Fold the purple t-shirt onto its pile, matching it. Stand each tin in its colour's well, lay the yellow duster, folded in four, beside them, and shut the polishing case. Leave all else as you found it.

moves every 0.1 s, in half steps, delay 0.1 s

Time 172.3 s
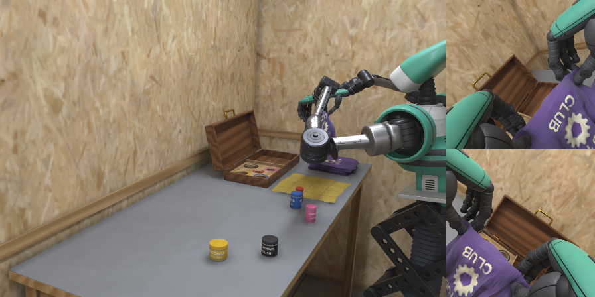C515 R617597747474596495408477532002t518545621i521563626m504560626r487554622l473556609e727576779 L595597724502596527544524413002t518456622i519438626m505440626r488447622l472446609e579599619

hold
hold
hold
hold
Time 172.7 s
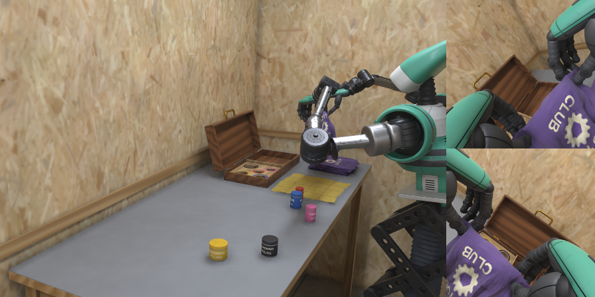C515 R617597747474596495408477532002t518545621i521563626m504560626r487554622l473556609e727576779 L595597723502596527544524413002t518456622i519438626m505440626r488447622l472446609e579599619

hold
hold
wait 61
R504498503 L504500503
R509500511500498500500 L509500509500498500500
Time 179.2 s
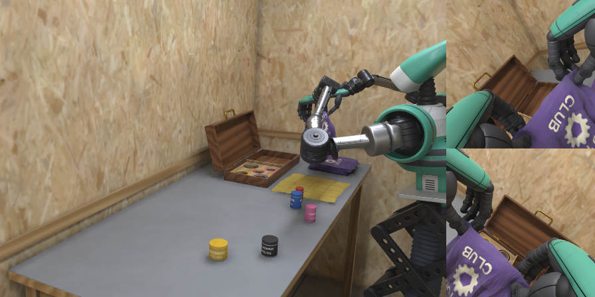C515 R617597747474596495408477532002t518545621i521563626m504560626r487554622l473556609e727576779 L595597724502596527544524413002t518456622i519438626m505440626r488447622l472446609e579599619

R517500520 L518500518500496500500
R522500531500496500500 L528498527500496500500
R529498541500494500500 L537500536500494500500
R534500546500492500500 L541500539500492500500
